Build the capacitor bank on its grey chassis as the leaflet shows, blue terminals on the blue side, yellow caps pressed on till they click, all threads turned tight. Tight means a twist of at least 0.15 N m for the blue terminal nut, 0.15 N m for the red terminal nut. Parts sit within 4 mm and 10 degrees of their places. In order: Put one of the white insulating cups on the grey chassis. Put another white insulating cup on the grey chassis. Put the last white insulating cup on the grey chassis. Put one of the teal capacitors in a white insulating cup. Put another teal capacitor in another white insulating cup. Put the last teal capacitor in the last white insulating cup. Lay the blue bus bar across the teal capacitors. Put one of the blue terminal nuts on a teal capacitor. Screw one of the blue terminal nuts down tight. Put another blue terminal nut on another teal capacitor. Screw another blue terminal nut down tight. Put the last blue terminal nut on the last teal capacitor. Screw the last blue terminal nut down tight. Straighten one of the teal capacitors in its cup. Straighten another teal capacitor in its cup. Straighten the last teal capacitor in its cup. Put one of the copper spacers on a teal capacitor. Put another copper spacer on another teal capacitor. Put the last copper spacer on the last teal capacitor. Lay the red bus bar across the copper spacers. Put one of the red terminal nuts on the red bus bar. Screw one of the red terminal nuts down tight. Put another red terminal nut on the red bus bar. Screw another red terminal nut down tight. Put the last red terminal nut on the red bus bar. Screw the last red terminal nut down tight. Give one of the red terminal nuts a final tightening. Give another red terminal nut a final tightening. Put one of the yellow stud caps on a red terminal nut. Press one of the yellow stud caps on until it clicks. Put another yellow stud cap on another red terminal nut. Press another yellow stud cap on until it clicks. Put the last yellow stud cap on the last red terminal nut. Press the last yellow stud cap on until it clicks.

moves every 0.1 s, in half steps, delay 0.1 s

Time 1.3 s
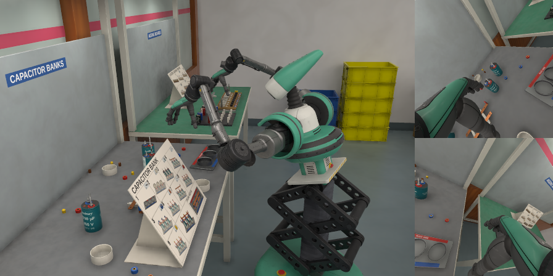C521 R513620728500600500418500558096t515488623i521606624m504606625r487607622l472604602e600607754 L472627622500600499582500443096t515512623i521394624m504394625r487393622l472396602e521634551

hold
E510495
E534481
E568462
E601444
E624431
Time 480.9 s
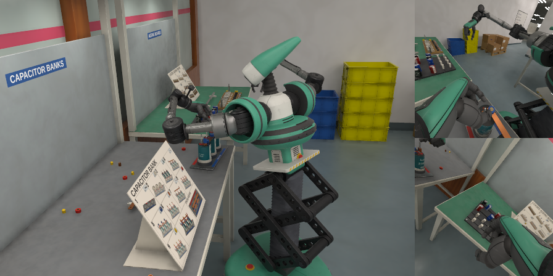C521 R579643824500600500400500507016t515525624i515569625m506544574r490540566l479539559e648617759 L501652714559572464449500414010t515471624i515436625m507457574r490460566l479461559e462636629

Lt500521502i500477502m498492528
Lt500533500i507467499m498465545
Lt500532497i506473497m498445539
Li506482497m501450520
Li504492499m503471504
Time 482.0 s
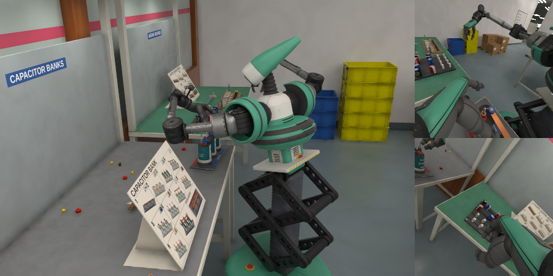C521 R579643824500600500400500507016t515525624i515569625m506544574r490540566l479539559e648617759 L501652714559572464449500414096t515512623i524396625m506394625r490460566l479461559e462636629

L448504483t500484501i500510500m500512500
L422506474t500486500i500508499m500512500
L406508466t500486500i500509499m500512500e496492480
L397510462t500486500i500512500m500512500e497490482
L397510462t500487500i500512500m500512500e499490492
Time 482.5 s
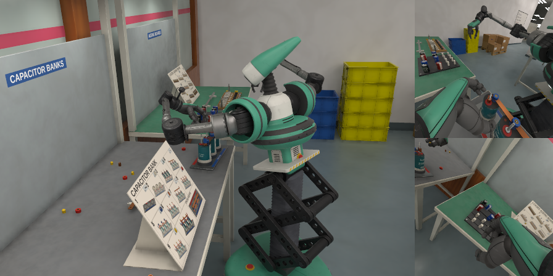C521 R579643824500600500400500507016t515525624i515569625m506544574r490540566l479539559e648617759 L484654708559572465449500414060t515488624i524413625m506413625r490460566l479461559e461635625

L397510462500500502500t500490500i500512500m500512500
L398510464t500493500i500512500m500512500
L398512464501498504500t500499500i500507500m500505500
L398514464500494510500t500498500i500505500m500505500
L402512463500488520500i500501500m500501500
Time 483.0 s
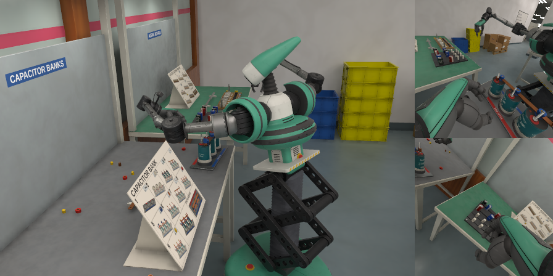C521 R579643824500600500400500507016t515525624i515569625m506544574r490540566l479539559e648617759 L460656699559573466450500413032t515476624i524429625m506429625r490460566l479461559e461634626

L406510464499484529500t501494499i500503499m500504499r500500498l500500498
L408512464500480533500t501500500i500501500m500501500r500500501l500500501e496472480
L408514464502480534500t500497499i500503499m500503499r499500500l501500500e494474479
L406516464502478534500t500502500i500500501m500500501r500500501l500500501e496480476
L408520466504476532500t500498500i499500500m500501500
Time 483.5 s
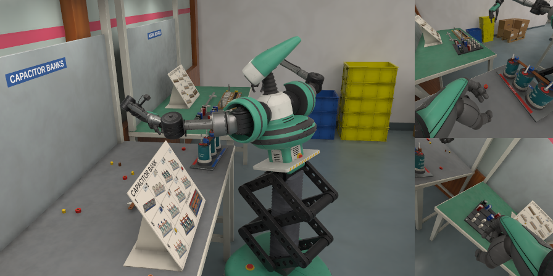C521 R579642824500600500400500507016t515525624i515569625m506544574r490540566l479539559e648617759 L435660690546585473464490407026t516473624i524432625m506432625r490460566l479461559e461628624

L408520466504476532500t500502501i500499501m500499501
L410524466505476530500
L412526465507476529500
L412532465507476529500
L412538465509474529500
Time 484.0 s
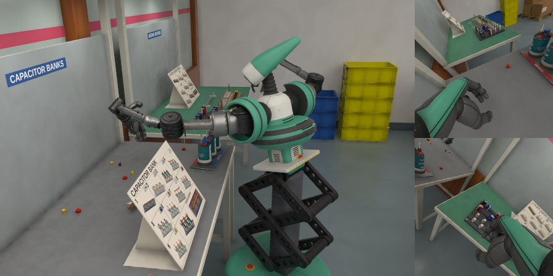C521 R579643824500600500400500507016t515525624i515569625m506544574r490540566l479539559e648617759 L411666682526595485487488402027t515474625i524432626m506432626r490460566l478461560e460627619

L417544468509474527500
L426552471511474526500
L435554475511476525500e504518469
L452548480509480519500
L467536488508486513500
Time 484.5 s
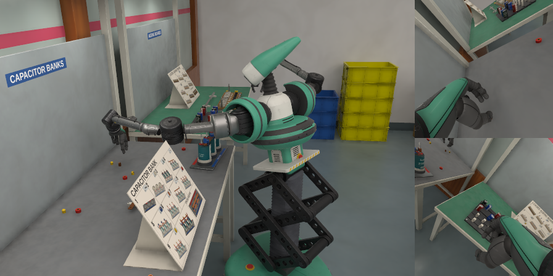C521 R579643824500600500400500507016t515525624i515569625m506544574r490540566l479539559e648617759 L389680673504600497513496401027t515474625i524432626m506432626r490460566l478461560e461632612

L485522495
L496508499501498504500
hold
hold
L497512494
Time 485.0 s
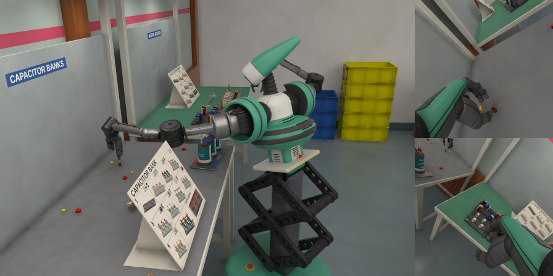C521 R579643824500600500400500507016t515525624i515569625m506544574r490540566l479539559e648617759 L386683672500600499517499401027t515474625i524432626m506432626r490460566l478461560e461633610

L494528491
L494538491
L497538494
L500532498
L502528500
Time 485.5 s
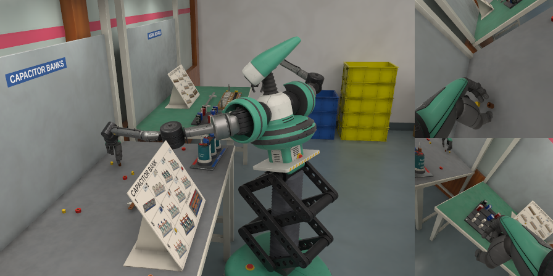C521 R579643824500600500400500507016t515525624i515569625m506544574r490540566l479539559e648617759 L385691671500600499517499401027t515474625i524432626m506432626r490460566l478461560e461636612

L500516500
hold
L500500500
Lt500496500i500505500m500504500
Lt500494500i500507500m500506500
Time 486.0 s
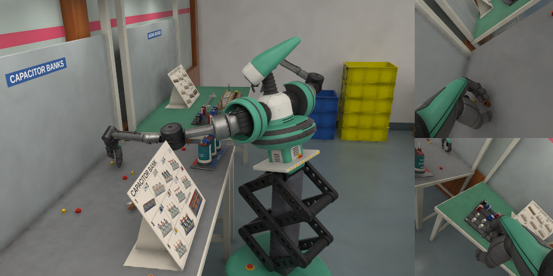C521 R579643824500600500400500507016t515525624i515569625m506544574r490540566l479539559e648617759 L385694671500600499517499401027t515474625i524432626m506432626r490460566l478461560e461637613

Li500507500m500506500
Lt500495500i500507500m500506500
Lt500495500i500507500m500506500
Lt500495500i500507499m500506499
Lt500495500i500507499m500506499
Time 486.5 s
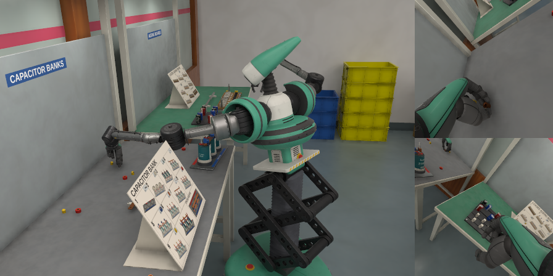C521 R579643824500600500400500507016t515525624i515569625m506544574r490540566l479539559e648617759 L385694671500600499517499401008t515466625i524443626m506442626r490460566l478461560e461637613

Lt500498499i500503499m500501499
Lt500493498i499503499m500502499r500500499l501500499
Lt501489496i498504498m500504498r500500497l501500497
Lt501488496i498505498m500505498
Li499506498m500506498r500500497l501500497
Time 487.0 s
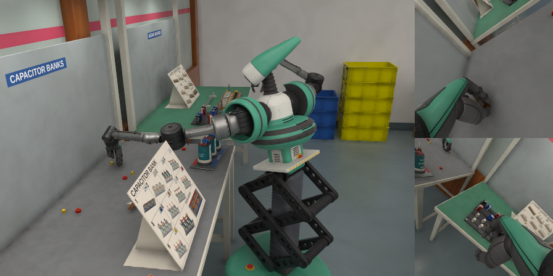C521 R579643824500600500400500507016t515525624i515569625m506544574r490540566l479539559e648617759 L385694671500600499517499401005t515464624i524445626m506443625r490460564l479461558e461637613

Li499507498r500500497
Lt501490497l500500498
Lr500500497l500500498
hold
Lr499499497l500499498
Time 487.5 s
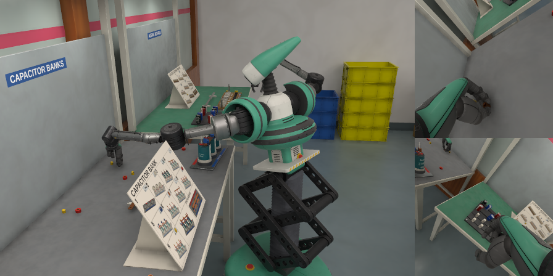C521 R579643824500600500400500507016t515525624i515569625m506544574r490540566l479539559e648617759 L385694671500600499517499401004t515464624i524446626m506444626r491460560l479461554e461637613

L500496500
L500472500
L503446504r500499499l500499499
L511422518502506500500
L521414539500510500500
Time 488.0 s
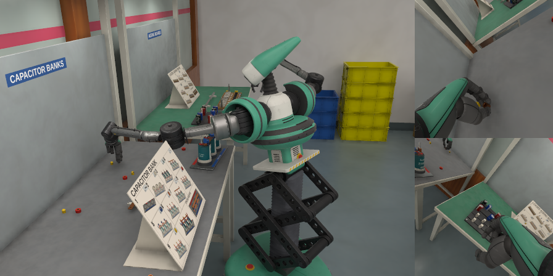C521 R579643824500600500400500507016t515525624i515569625m506544574r490540566l479539559e648617759 L385687671500600500517500401004t515464624i524446626m506444626r490459557l478459552e461635612

L536420563500512500500t502489497m499506497r500499499l500499499
L547432579500514500500e497474515
L557444587500514500500e497478519
L561452589500514500500e498482525
L565458588500514500500e499488529
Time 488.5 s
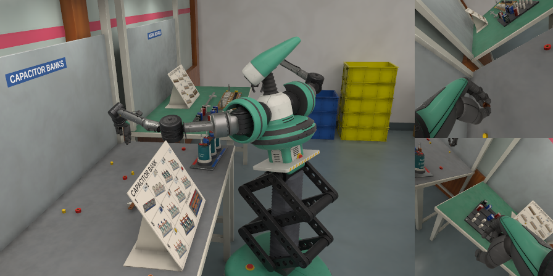C521 R579642824500600500400500507016t515525624i515569625m506544574r490540566l479539559e648617759 L397668692499600500505500400004t516464625i524446626m506444625r490458556l478458551e460628616

L569462587500514500500e499488531
L573464586500514498500
L574464584502514498500
L578468581502512500500
L581470579500512500500
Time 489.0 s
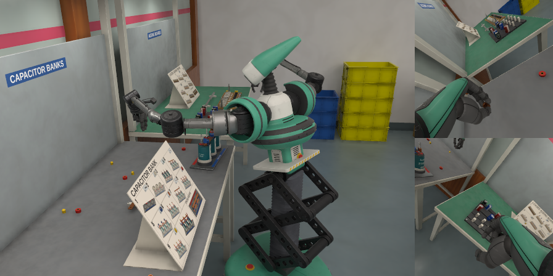C521 R579643824500600500400500507016t515525624i515569625m506544574r490540566l479539559e648617759 L414660711500600500493500400004t516464625i524446626m506444625r490458556l478458551e460626622

L583470576500514500500e503486538
L585470574500514500500e505484540
L588474571500514500500e507486539
L592472571502514500500
L593474566502512500500
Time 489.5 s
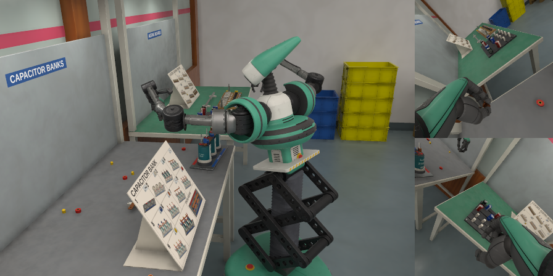C521 R579642824500600500400500507016t515525624i515569625m506544574r490540566l479539559e648617759 L436653731500600500482500402004t516464625i524446626m506444625r490458556l478458551e462623632

L595474562500512500500
L596476560500514500500
L600476557500514500500e516484546
L603476552500512500500e516482546
L605476550500510500500e520484543
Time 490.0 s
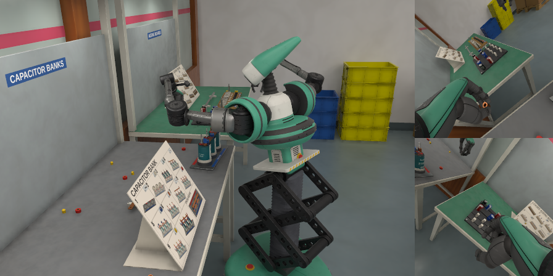C521 R579643824500600500400500507016t515525624i515569625m506544574r490540566l479539559e648617759 L460647746499600500471500404004t516464625i524446626m506444625r490458556l478458551e465621644

L604480546e520486541
L608478543502504498500e521482539
L608484537
L610482535
L611484531500500500500
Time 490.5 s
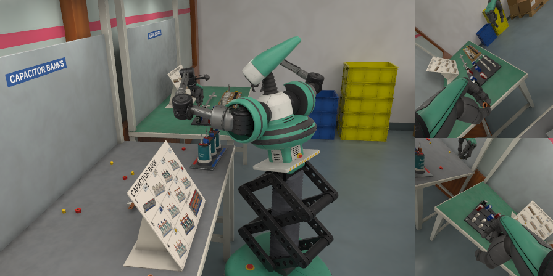C521 R579643824500600500400500507016t515525624i515569625m506544574r490540566l479539559e648617759 L488642757500600500466500406004t516464625i524446626m506444625r490458556l478458551e471616654

L613484528
L614488524
L615490520e533476537
L615494518
L615498516
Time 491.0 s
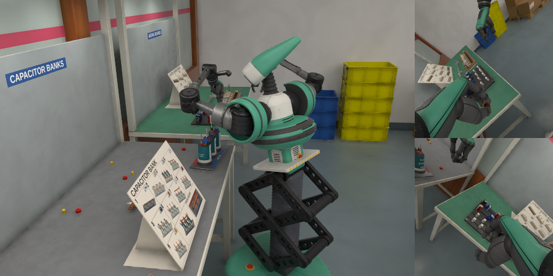C521 R579643824500600500400500507016t515525624i515569625m506544574r490540566l479539559e648617759 L517639764500600500467500406004t516464625i524446626m506444625r490458556l478458551e478612664

L613506516t501490497i498507497m500505498r500499500
L607512517
L585518519e543486533
L556520518e535476522
L526512511
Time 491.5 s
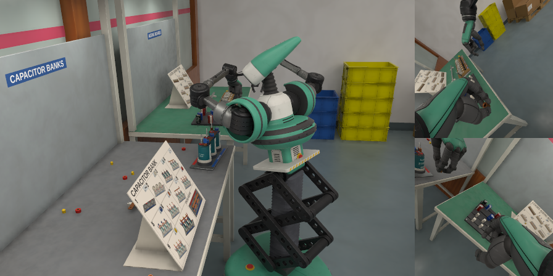C521 R579643824500600500400500507016t515525624i515569625m506544574r490540566l479539559e648617759 L542641768500600500466500406004t516464625i524446626m506444626r490457556l478458551e490609674

L509504503
hold
hold
hold
hold
B499501503
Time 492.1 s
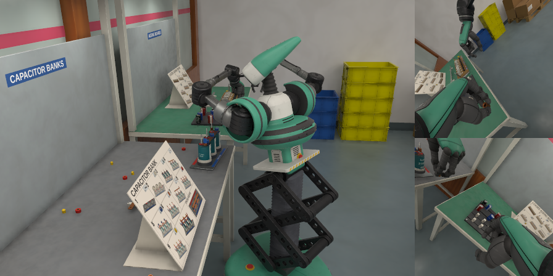C521 R579643824500600500400500507016t515525624i515569625m506544574r490540566l479539559e648617759 L544643769500600501466500406004t516464625i524446626m506444626r490457556l478458551e492607675

B496503513
B491507527
B485511541
L499496494500500500500 B480514554
B476517564
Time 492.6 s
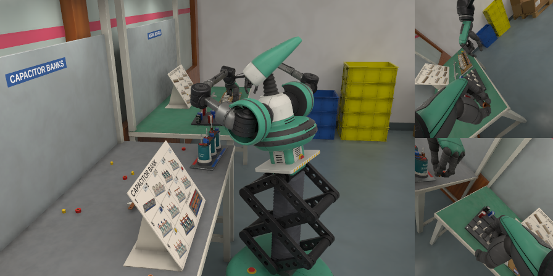C521 R565643818500600500400500498016t515525624i515569625m506544574r490540566l479539559e641617759 L535643761500600500475500403004t516464625i524446626m506444626r490457556l478458551e491607665

B474518572
B472519577
B472519580
B472520579
B474519574
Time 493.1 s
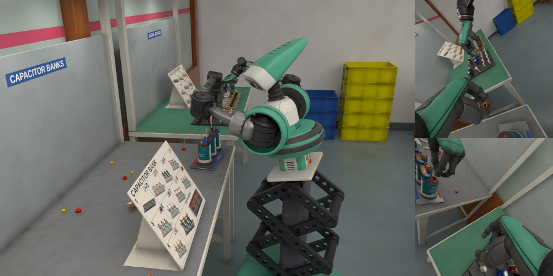C521 R524643790500600500404500472016t515525624i515569625m506544574r490540566l479539559e614617754 L510643727500600500501500400004t516464625i524446626m506444626r490457556l478458551e493607625

B476517568
B479514558
B483512547
B488509533
B494505518
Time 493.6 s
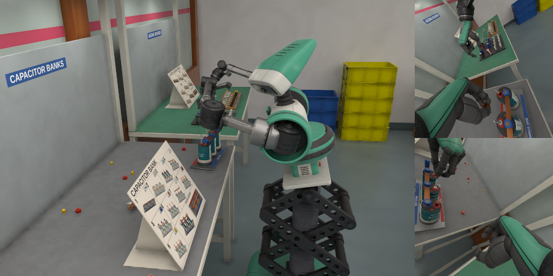C521 R497642759500600501412500452016t515525624i515569625m506544574r490540566l479539559e590617742 L497642695500600500523500403004t516464625i524446626m506444626r490457556l478458551e504607587

hold
hold
hold
hold
hold
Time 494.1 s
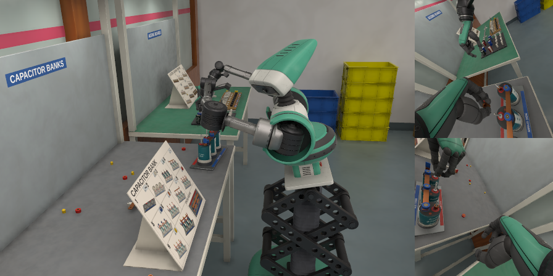C521 R496643758500600500413500451016t515525624i515569625m506544574r490540566l479539559e589617742 L497643694500600500523500403004t516464625i524446626m506444626r490457556l478458551e504607586

hold
hold
hold
E493500
E472501
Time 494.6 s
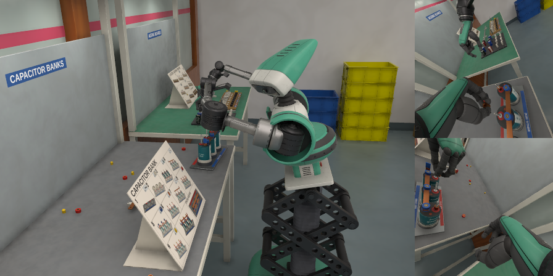C521 R496643758500600500413500451016t515525624i515569625m506544574r490540566l479539559e589617741 L497643694500600500523500403004t516464625i524446626m506444626r490457556l478458551e504607586

E441502
E406504
E376505
E356506
E349506
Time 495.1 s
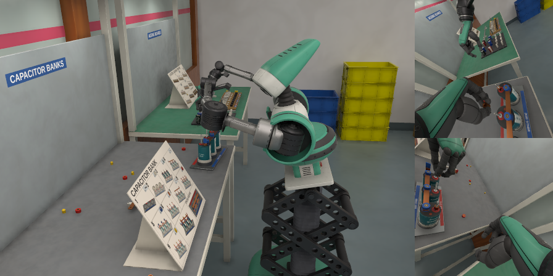C521 R496643758500600500413500451016t515525624i515569625m506544574r490540566l479539559e589617741 L497643693500600500523500403004t516464625i524446626m506444626r490457556l478458551e504607586

E354506
E372505
Lt500489497 E401504
E438502
hold
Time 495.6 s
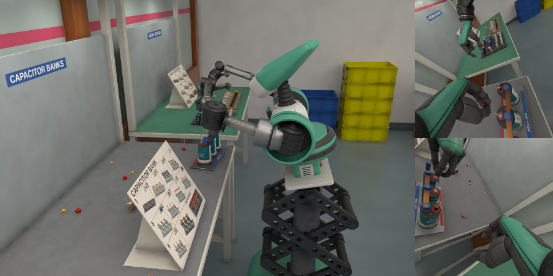C521 R496643758500600500413500451016t515525624i515569625m506544574r490540566l479539559e589617741 L497643693500600500523500403004t515464625i524447626m506444626r490457556l478458551e504607586

hold
hold
hold
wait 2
L498512491e496498490
L495526486500498500500e494498484
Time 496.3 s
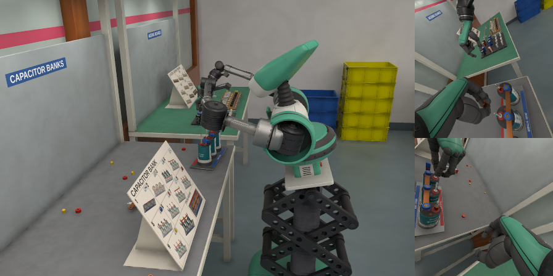C521 R496643758500600500413500451016t515525624i515569625m506544574r490540566l479539559e589617741 L497643693500600500523500403004t515464625i524447625m506444626r490457556l478458551e504607585

L495532486
L498526491t502489496i498506498
L500518497
hold
hold
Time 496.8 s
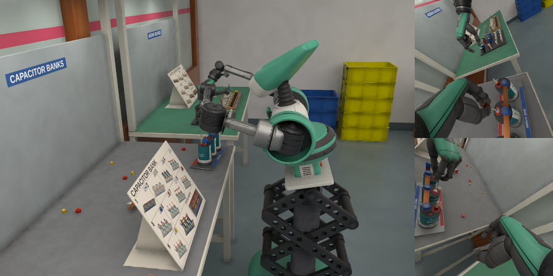C521 R496643758500600500413500451016t515525624i515569625m506544574r490540566l479539559e589617741 L496649691500600500524500403004t515464624i524446626m506444626r490457556l478458551e503608583

hold
hold
L499502499
L499508499
L499512499
L500512500
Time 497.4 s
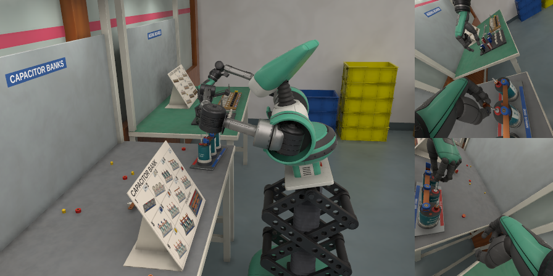C521 R496643758500600500413500451016t515525624i515569625m506544574r490540566l479539559e589617741 L496650691500600500524500403004t515464624i524446626m506444626r490457556l478458551e503609583

L500510500
L500510500
L500510500
L500510500
L501510499
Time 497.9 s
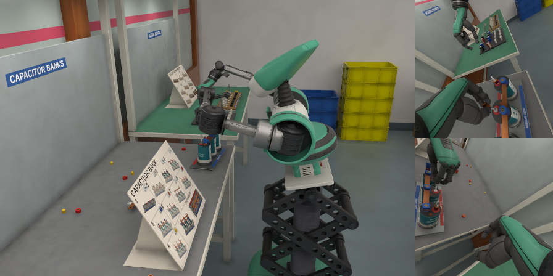C521 R496643758500600500413500451016t515525624i515569625m506544574r490540566l479539559e589617741 L495653691500600500524500403004t515464624i524446626m506444626r490457556l478458551e503610583

L501510499
L500510500
L500510500
L500510500
L500510497
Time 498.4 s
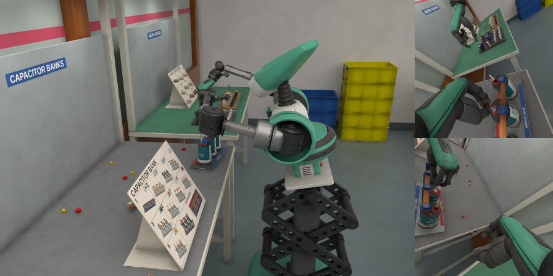C521 R496643758500600500413500451016t515525624i515569625m506544574r490540566l479539559e589617741 L496656691500600500524500403004t515464624i524446626m506444626r490457556l478458551e502612583

L499510499
L499510499
L500510500
L500510500
L500510500
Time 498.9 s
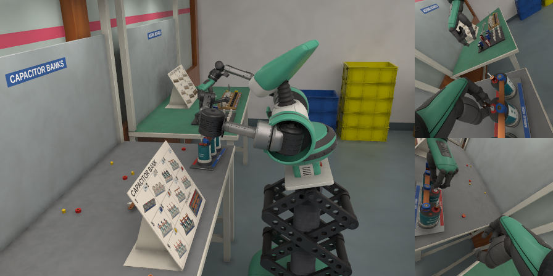C521 R496643758500600500413500451016t515525624i515569625m506544574r490540566l479539559e589617741 L495659691500600500524500403004t515464624i524446626m506444626r490457556l478458551e502613582

L500510500
L501510499
L501510499
L500510500
L499510499e500498500
